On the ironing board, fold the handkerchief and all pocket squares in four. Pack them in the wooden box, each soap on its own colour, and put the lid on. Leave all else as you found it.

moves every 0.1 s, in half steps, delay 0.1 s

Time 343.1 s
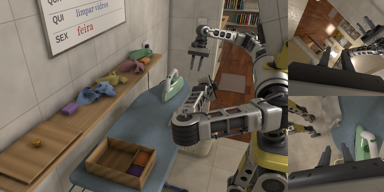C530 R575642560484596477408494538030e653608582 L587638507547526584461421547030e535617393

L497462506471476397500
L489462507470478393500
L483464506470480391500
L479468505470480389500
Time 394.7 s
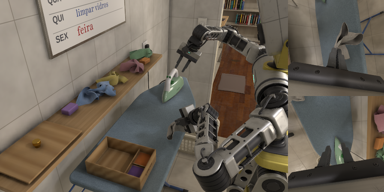C530 R549629535462591517416458535030e618597577 L539666471457564564536577447003e550634365

L462454481
L457454476496500497500
L453456472
L454458470498500500500
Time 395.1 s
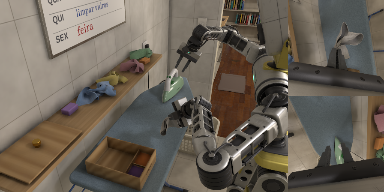C530 R549629535462591517416458535030e618597577 L531656466458566562537575445003e549624361

L452462469498500500500
L448466467498500498500
L446472467498500498500
L446478467
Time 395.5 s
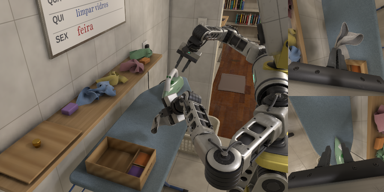C530 R549629535462591517416458535030e618597577 L520648459459567561538574444003e552617355

L448486469498498500500
L446490469
L446494467498500500500
L444496466
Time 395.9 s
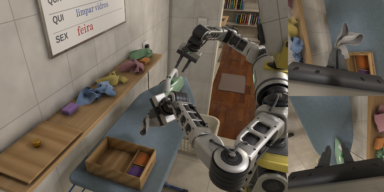C530 R549629535462591517416458535030e618597577 L508645453459568560539573444003e555615352

L442496466
L442496466
L442498466498500500500
L442498468
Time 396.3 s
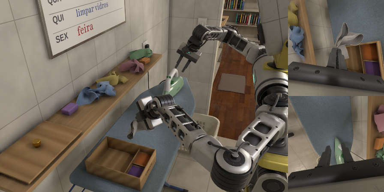C530 R549629535462591517416458535030e618597577 L497644446459569560539573443003e555614351

L441500470
L441506470
L445512471e488498513
L451518473
